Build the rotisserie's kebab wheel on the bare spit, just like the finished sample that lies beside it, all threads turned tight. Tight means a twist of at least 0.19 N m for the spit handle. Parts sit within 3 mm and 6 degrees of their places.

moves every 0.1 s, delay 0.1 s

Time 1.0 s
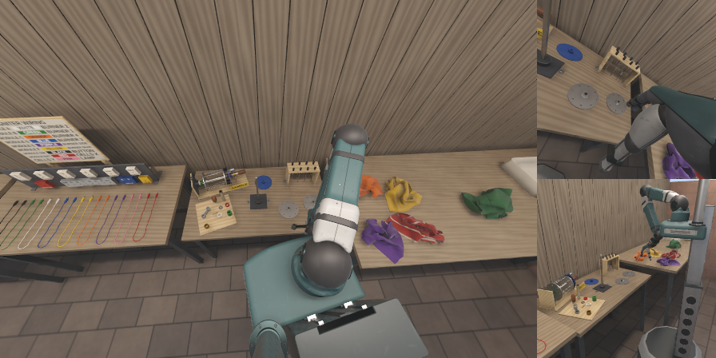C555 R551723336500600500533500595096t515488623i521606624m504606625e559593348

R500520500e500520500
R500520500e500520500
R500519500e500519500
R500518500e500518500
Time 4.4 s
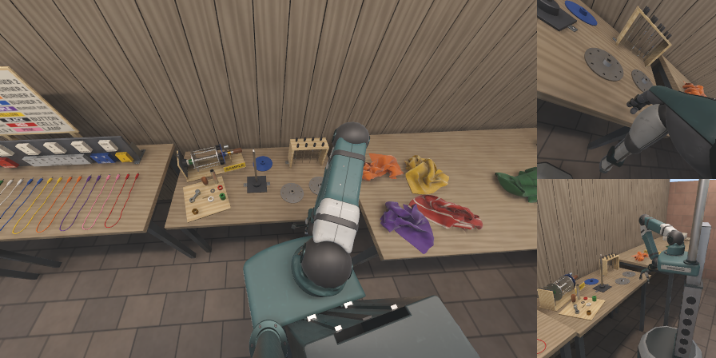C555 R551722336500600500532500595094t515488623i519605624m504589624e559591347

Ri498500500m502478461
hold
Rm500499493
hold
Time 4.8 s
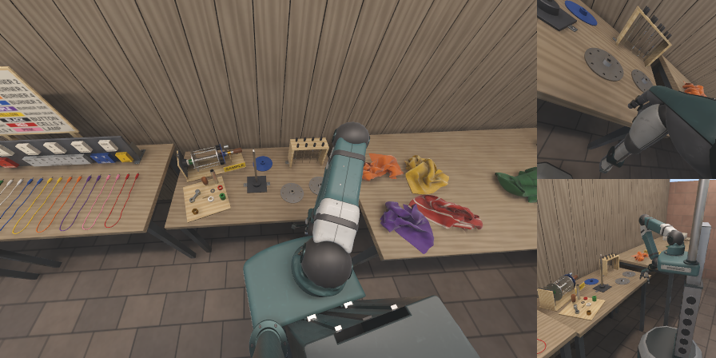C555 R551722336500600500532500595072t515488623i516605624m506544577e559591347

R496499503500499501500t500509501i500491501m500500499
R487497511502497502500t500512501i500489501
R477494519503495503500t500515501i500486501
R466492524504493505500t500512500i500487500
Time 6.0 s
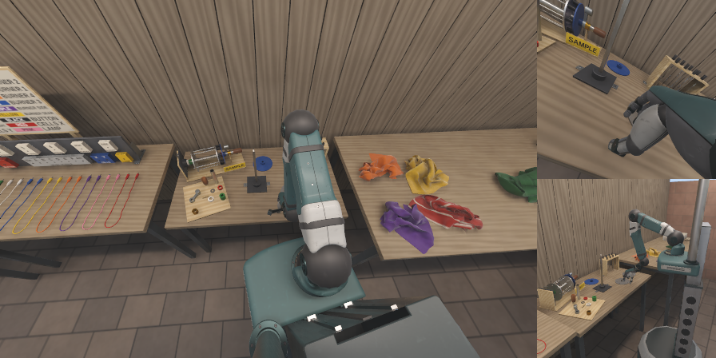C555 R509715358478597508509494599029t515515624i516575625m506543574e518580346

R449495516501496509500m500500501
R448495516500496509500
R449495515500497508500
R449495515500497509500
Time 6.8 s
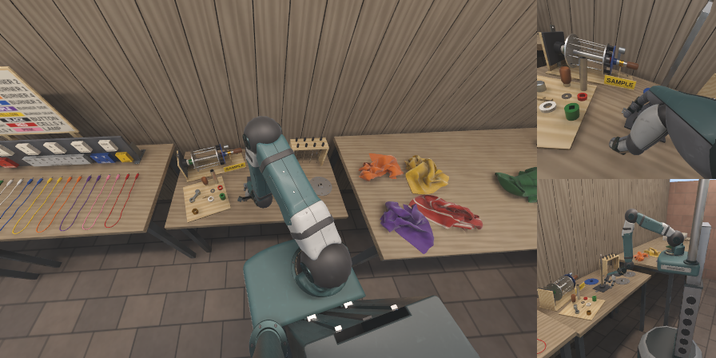C555 R464710372453588505501494600029t515516624i516577625m506543574e494579337

R449505509498499509500
R450509505498499509500
R454512501498499508500
R463512498498499507500
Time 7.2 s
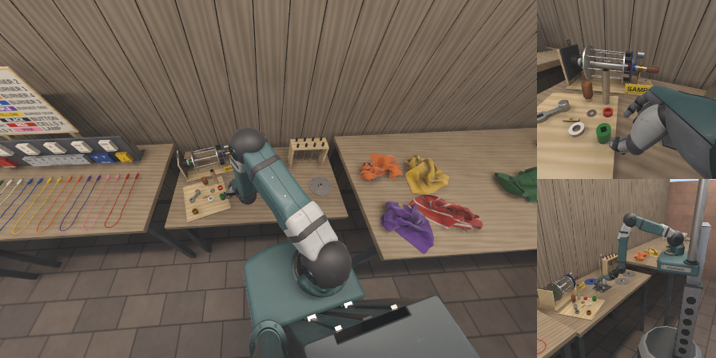C555 R441713376441581502500498600029t515516624i516577625m506543574e484586334

R475509497499499505500
R489504499
hold
R501500500
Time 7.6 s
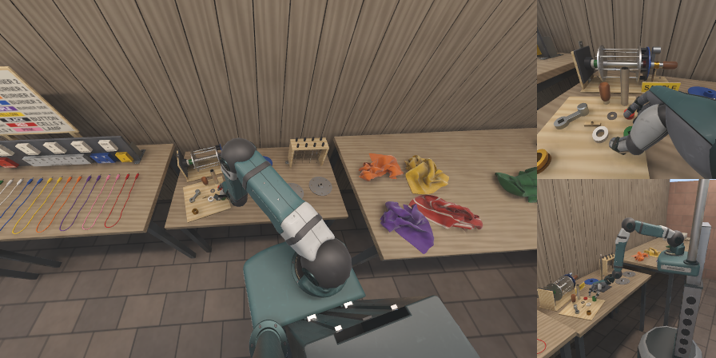C555 R429716376436577499499500600029t515516624i516577625m506543574e479592332

hold
R498502499
R493508499500499500500
R488513499500498500500t500502500i500499500
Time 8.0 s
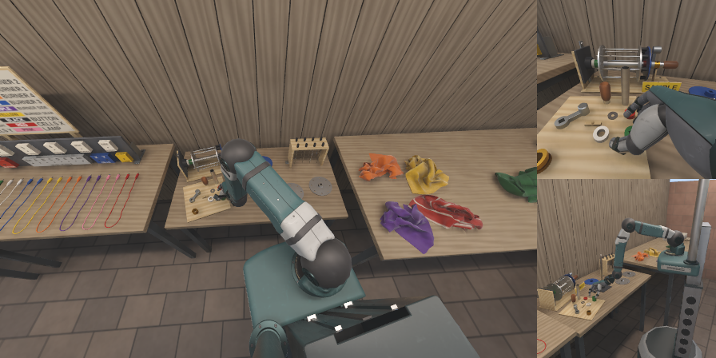C555 R428717375436577499499500600029t515516624i516577625m506543574e478593332

R484516498500498500500t500506500i500495500m500500498
R482516497500497500500t500502500i499500500m500500499
R484513498500497500500t500505500i500496500m500500499
R487510499t500501500i500499500m500500501
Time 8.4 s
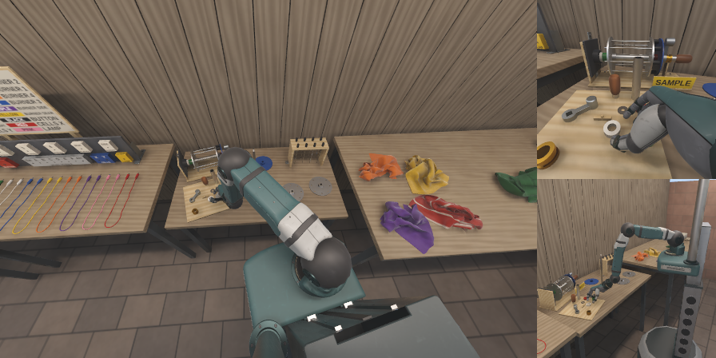C555 R421724374436577497495500600024t515520624i515575625m506543573e475600331

R489507499500499500500t500505499i500494499m500500499
R493505499500499500500t500499500i499500500m500500501
R497502500i500501500
hold
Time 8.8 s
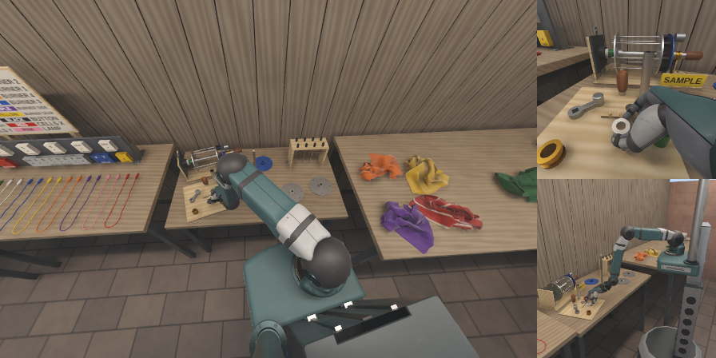C555 R417727374436577495493500600020t516523624i515572625m506543573e473604330

Rt499502500i500498500
Rt499504500i500496500
hold
Rt499504500i500496500
Rt499504500i500496500
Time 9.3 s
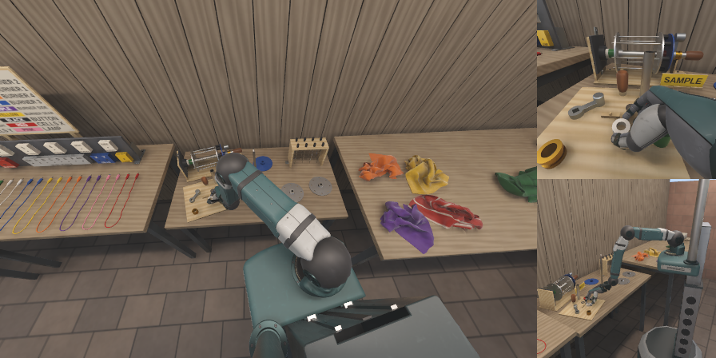C555 R417727374436577495493500600018t516524624i516570625m506543574e473604330

Rt499501500i500499500
Rt499504499i500496499m500500499
Rt499506498i500494498m500500497
Rt499507499i500493499
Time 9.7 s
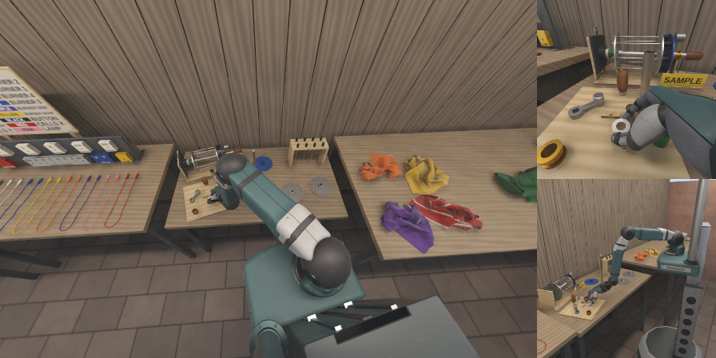C555 R417727374436577495493500600017t516525625i516569625m506543574e473604330

Rt499507499m500500497
Ri501495499m500500497
Rm500500497
hold
R500500500m500500497
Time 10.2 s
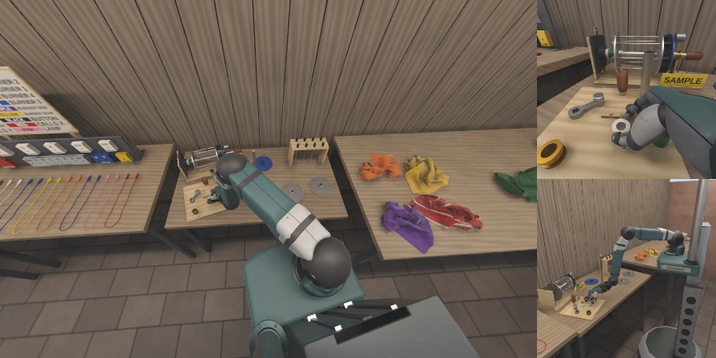C555 R417727374436577495493500600015t516525625i516568625m506543569e473604330

R500491500
R501480501t499505498i500495499m500500497
R505468503500501500500t500504499i500497500m500501499
R510459506500502500500m500501501
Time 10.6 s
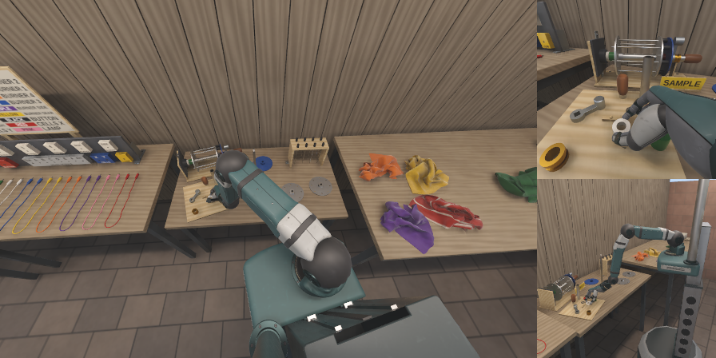C555 R417723374436577495493500600015t515526624i515569625m506544566e474600330

R516454507500503500500m500500502
R521453508500504500500t501503500
R525453509500505500500t501504500i501495499
R527454509500505500500t501505499i501494499
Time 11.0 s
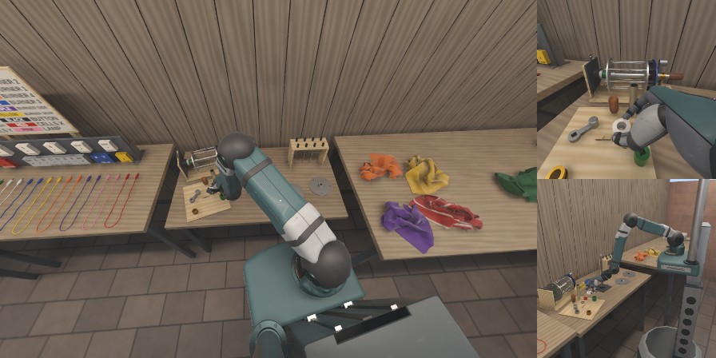C555 R424703377436576498498500600016t515526624i515569626m506544567e480582328

R529455509500505500500t500507499i500493499
R531456509500506499500i500493498m500501499
R533457509500506500500m500501498
R534458509500507500500t500507498
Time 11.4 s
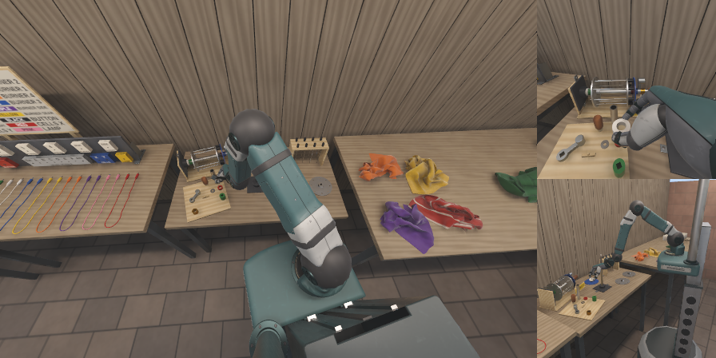C555 R437683381436576504506500600015t516526625i515569626m506544567e492564324

R534458510499507500500
R535459510499507499500
R536460511500507499500
R538461512500508500500
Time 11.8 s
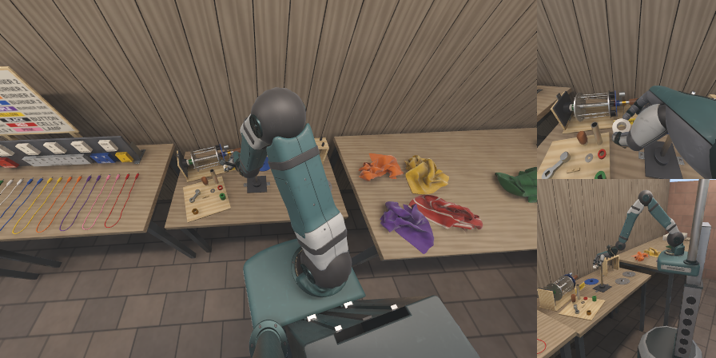C555 R452665385436577510516500599016t516526624i515568625m506545565e505549316

R540464513500508500500
R542467514500509500500
R544476516500510500500
R546485519500510499500
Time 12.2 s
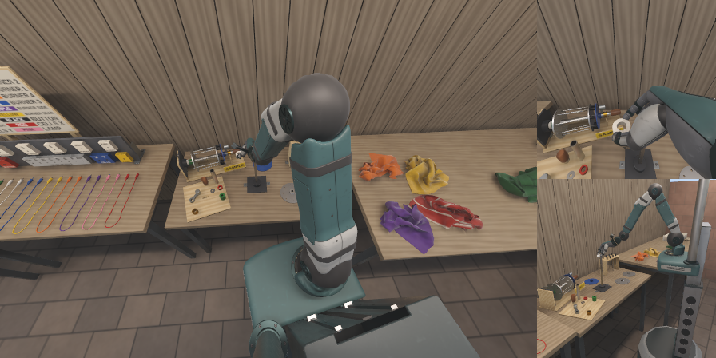C555 R469649391438576518529500596016t516526624i515568625m506545565e517540306

R542496519500509499500
R533504516500508500500
R520505510
R509503504t500506499i501494499m500500499
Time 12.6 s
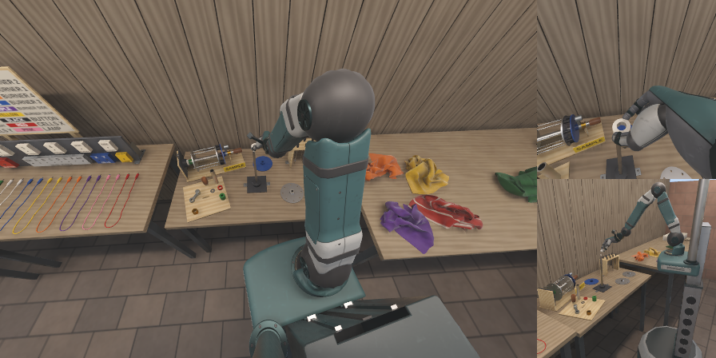C555 R486646398441576526541500591016t516526624i515568625m506545565e522538305

Rt500504500i501496500m500499500
R501500500500500500500t500504499m500499502
hold
R493503503500499500500m500500502
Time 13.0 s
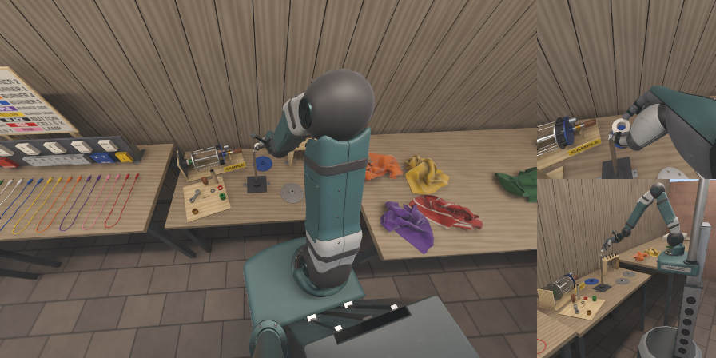C555 R488647399442577527543500590016t516526625i515569626m506544565e523539306

R485508505501498500500
R485513505501498500500
R491515503500499500500
R496515501
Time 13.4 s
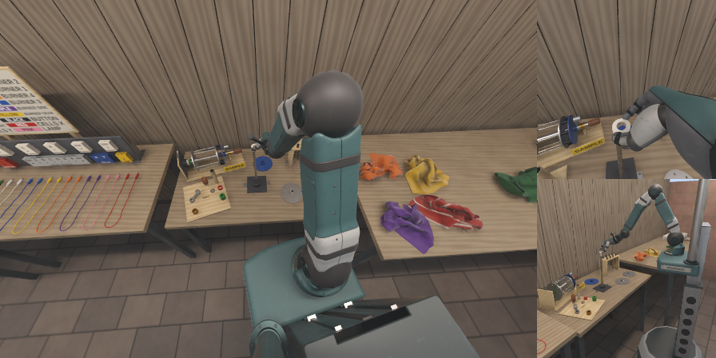C555 R483650401441576526540500592016t516526624i515569626m507544567e521541310

R498516500
R499517500500500500500
R500517500
R501524500
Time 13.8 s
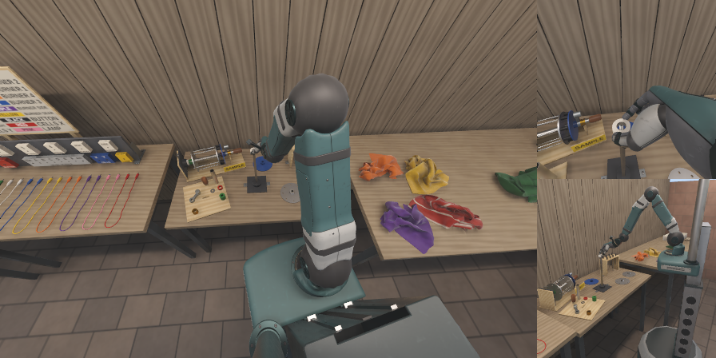C555 R482656401441576525540500592016t516526624i515569626m507544567e518545315

R501533500
R500541500
R500546500
R501548500
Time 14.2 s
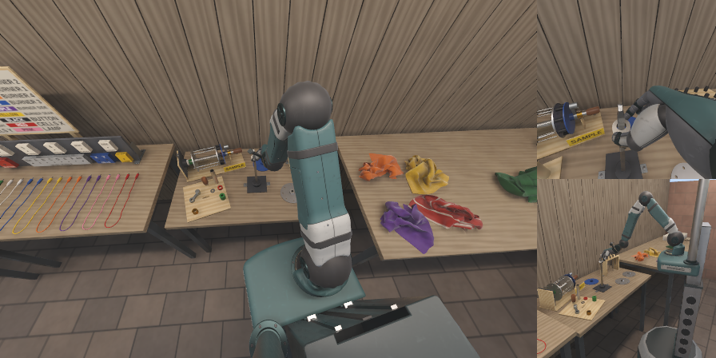C555 R482671401441576525540500592016t516526624i515569626m507544567e515553325

R501548500
R501548500
R501548500
R501548500
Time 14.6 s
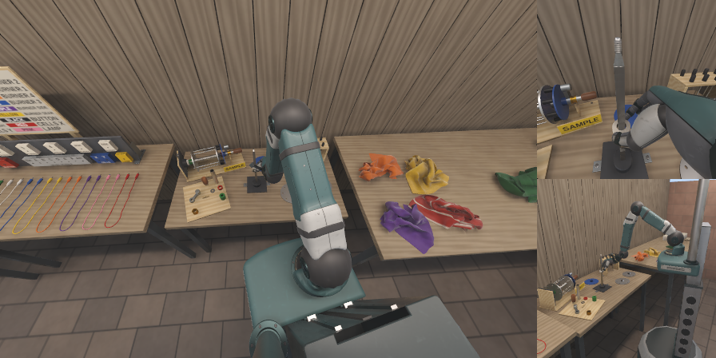C555 R482692401441576525540500592016t516526624i515569626m507544567e511569338

R501548500
R501543500
R501536500
R502526500
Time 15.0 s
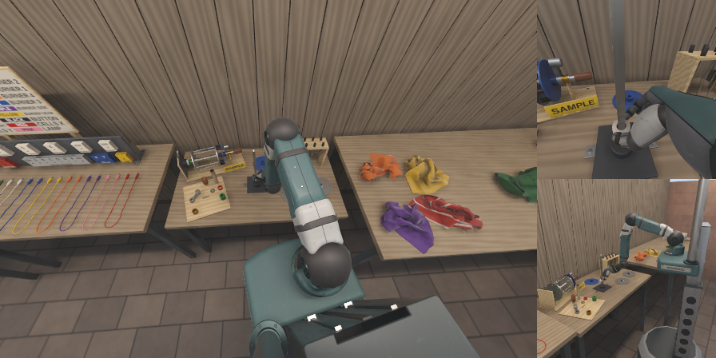C555 R482713401441576525540500592016t516526624i515569626m507544567e508588347

R502516500
R501508500
hold
R500501500500500500500
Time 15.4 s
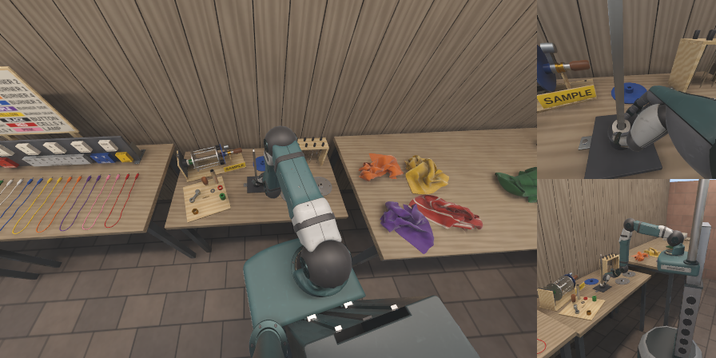C555 R482721401441576526540500592016t516526624i515569626m507544567e508596349

hold
Ri500495499
Rt500502500i500498500
Rt500499500i500501500
Rt500497500i500503500
Rt499495500i500505500
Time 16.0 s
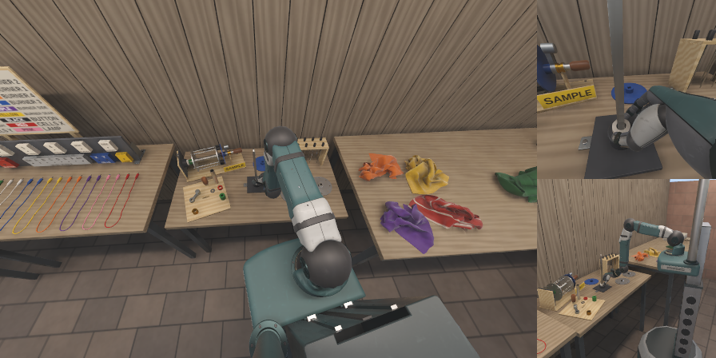C555 R482721401441576526540500592016t516525624i515570626m507544567e508596349

Rt499492500i500507500m500500503
Rt498492500i500504500m500500505
Rt499496500m500500505
Rt500499500m500500504
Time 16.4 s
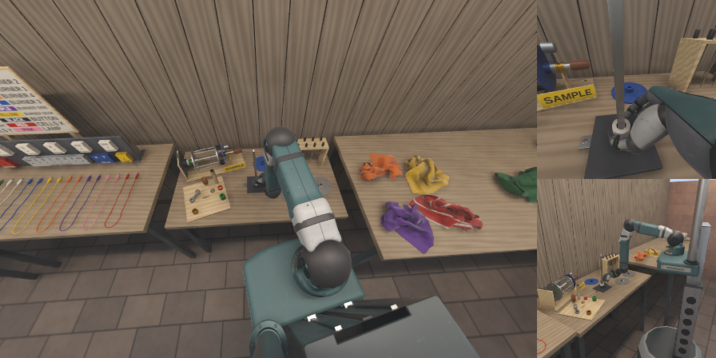C555 R482721401441576526540500592027t516518624i515576626m506544570e508596349

hold
Rt500501500
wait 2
R504489498
R509478493500500499500t500499500
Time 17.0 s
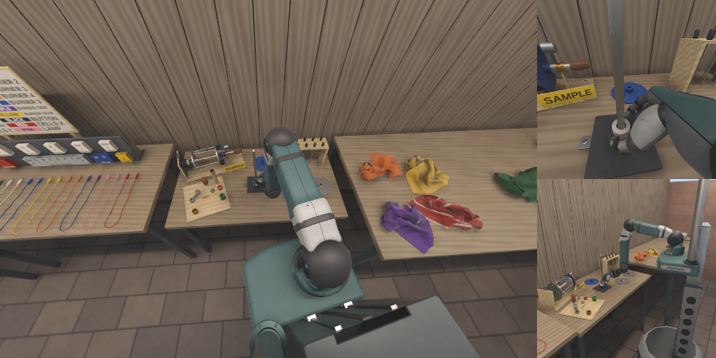C555 R482721401441576526540500592027t515518624i515576626m506544574e508596349

R514477480499498495500
R514482469498495491500
R503489463498490490500
R490494463498487489500
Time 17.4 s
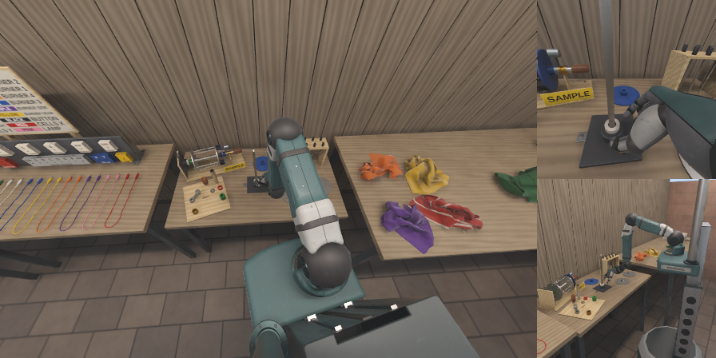C555 R488713393446581523537498593028t515517624i515576626m506544574e510585346

R478497471498485490500
R469498480498484490500
R464499488499483491500
R461499494499483491500
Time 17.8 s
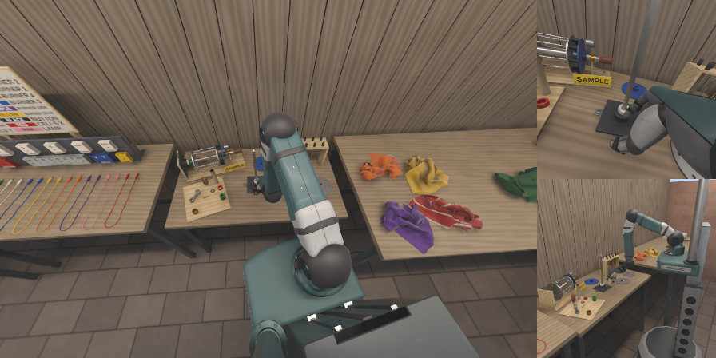C555 R480711380455589510515496599028t515517624i515576626m506544574e504579342

R459499498499483491500
R458499500499484491500
R458499502499484492500
R458498503500484492500
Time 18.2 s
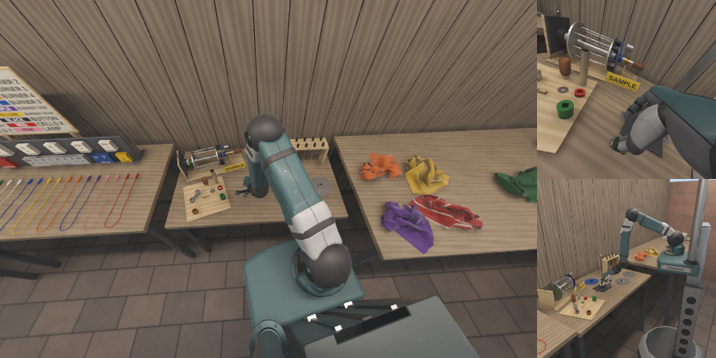C555 R464711378467594499489497599028t515517624i515576626m506544574e495577336

R462498502500485492500
R469499501500488494500
R481499500500493497500
hold
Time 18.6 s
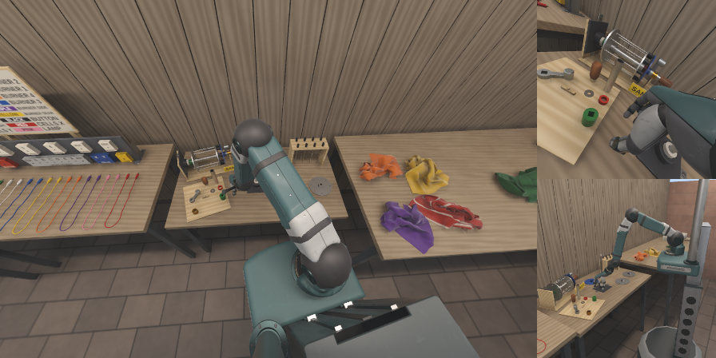C555 R448711380480598493468500595028t515517624i515576626m506544574e489577333

hold
hold
R493505499500499500500
R485511498500498500500
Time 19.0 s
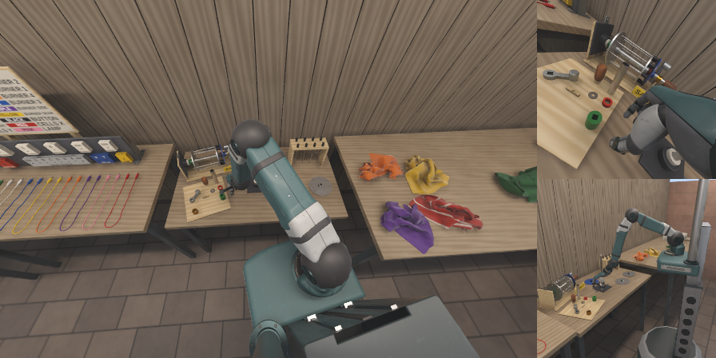C555 R446711379481598493466500594028t515517624i515576626m506544574e488577332

R479514497500497501500
R477516496500496501500t500504500i500496499
R480516496i500495499
R485515496500498501500i500497500
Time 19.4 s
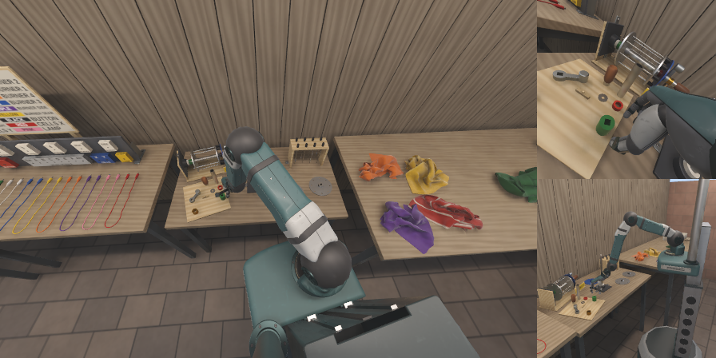C555 R438716378480598492461500592027t515518624i515575626m506544574e483584332

R491513497501498500500t500502500i500497500
R494510497t500499500i500501500
R497505498t500504500i500496500
R499501499500500500500t500501500i500501500
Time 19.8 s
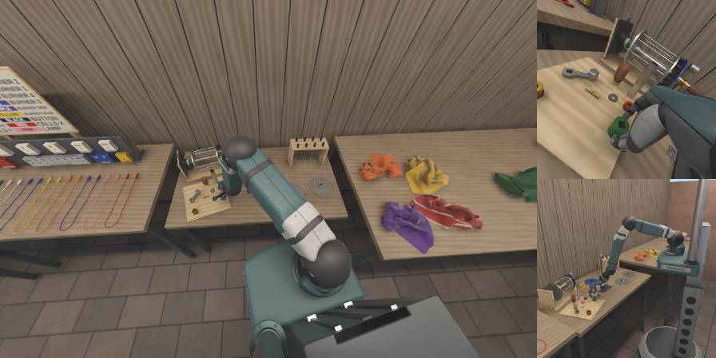C555 R433722377480598491459500591022t515521624i515571625m507544574e480590332

hold
Rt500504500i500495500
Ri500496500
Ri500495500
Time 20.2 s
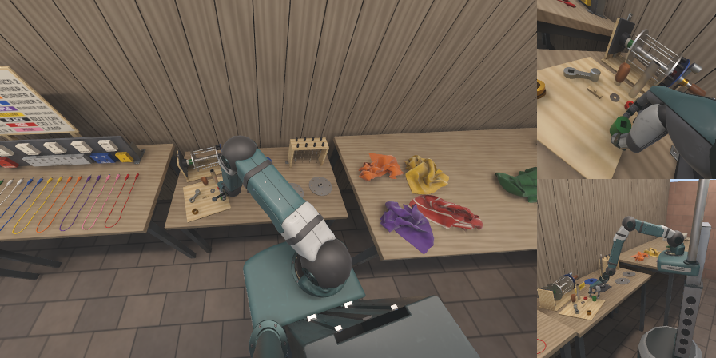C555 R433723377480598491459500591018t516524624i515569625m507544574e480590332

Rt500501500i500498500
Rt500505499i500494499m500500499
Rt500507498i501492498m500500497
hold
Rt500509498i501491498m500500497
Ri501492498m500500497
Rm500500497
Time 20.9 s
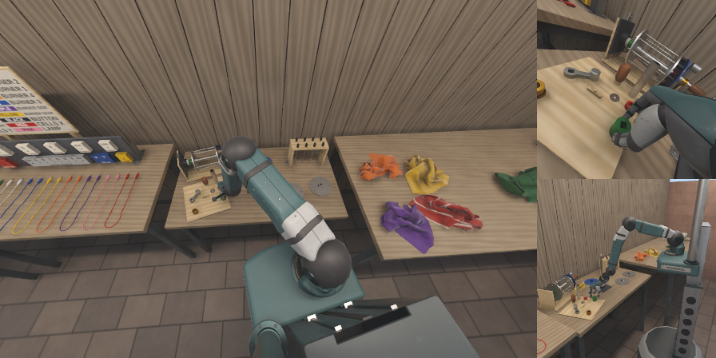C555 R433723376480598491459500591016t515525624i515567625m507544571e480590332

Rm500500497
R500500500500502502500
R501501500499506505500m500500497
R502501500497510508500
